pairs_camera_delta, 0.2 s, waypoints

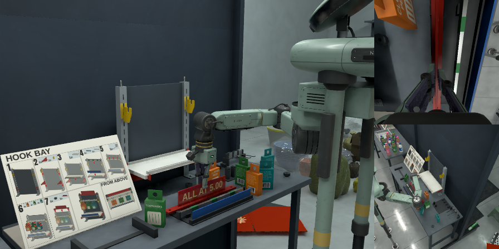R 61 229 1437, -2 98 21, 69 17 -71, 5. Base. Camera 575, 0 -98 -19

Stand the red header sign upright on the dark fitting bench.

position x=+1 y=+2 z=+0 rotation rx=+0.0 ry=+0.0 rz=-0.1 grip=-5 | base forward=+0 left=+0 turn_left=+0.0
